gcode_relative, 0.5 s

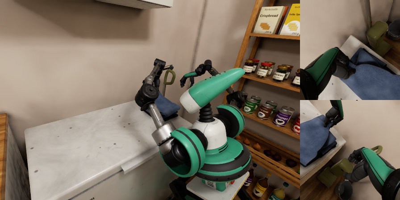R 482 -289 1041, 6 1 -100, 97 25 6, 46, tips 14 16 124, 21 77 126, 4 78 126, -12 78 122, -27 80 109. L 593 -81 1004, -27 8 -96, -92 26 28, 4, tips 18 -29 125, 21 -49 125, 5 -46 125, -13 -47 122, -27 -49 109. Base. Camera -138 620 1420, 67 -60 -44, -64 -77 8

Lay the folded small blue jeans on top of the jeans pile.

T1 G91 G1 X0.0 Y0.0 Z0.0 A0.0 B0.0 C0.0 S46.1
T2 G91 G1 X21.3 Y0.7 Z-32.2 A0.9 B1.8 C6.7 S0.0
